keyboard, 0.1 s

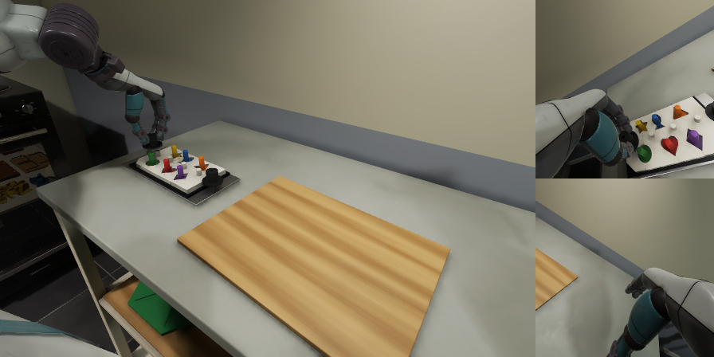R 387 130 99, 0 100 1, 60 0 80, 119, tips 21 -14 152, 30 130 154, 6 130 155. L -283 273 662, 0 100 0, -43 0 -90, 17, tips 21 -37 153, 34 -74 154, 9 -76 154. Camera 362, 1 51 86, 100 -3 0

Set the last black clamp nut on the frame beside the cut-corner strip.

L> a9 f4 w11 q2 x15
